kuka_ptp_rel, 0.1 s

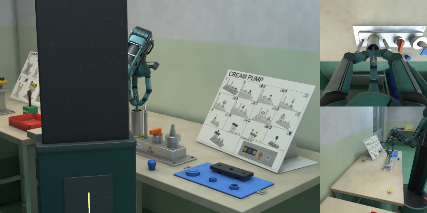R joints 39 15 113 25 -96 149, 422 -220 1022, 0 0 -100, -100 -3 0, 6, tips 0 -11 152, 10 6 152, -10 6 152. Torso joints 802. Base. Camera -1322 74 1397, 95 -21 -22, -21 -98 0

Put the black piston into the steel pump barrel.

PTP_REL {A1 0.00, A2 -0.23, A3 -0.36, A4 -0.01, A5 0.54, A6 -0.25}
GRIP(0.0)
